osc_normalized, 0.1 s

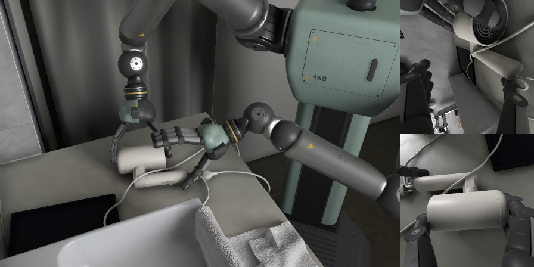R 388 -445 44, 46 27 -84, 51 -86 0, 125, tips 0 -70 145, 23 68 146, 0 72 146, -23 68 146. L 427 -338 88, 57 -73 -38, -6 42 -91, 126, tips 0 75 145, 23 -74 147, 0 -74 147, -23 -74 147. Camera 1114 -13 798, -73 -27 -63, -36 93 1

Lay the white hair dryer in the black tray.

[0.000, 0.000, 0.000, 0.000, 0.000, 0.000, -0.74, 0.000, 0.000, 0.000, 0.000, 0.000, 0.000, 0.000, 0.000, 0.000, 0.000, 0.000, 0.000, 0.000, 0.000, 0.000, 0.007, 0.002, 0.010, -1.00, 0.000, 0.000, 0.000, 0.000, 0.000, 0.000, 0.000, 0.000, 0.000, 0.000, 0.000, 0.000]
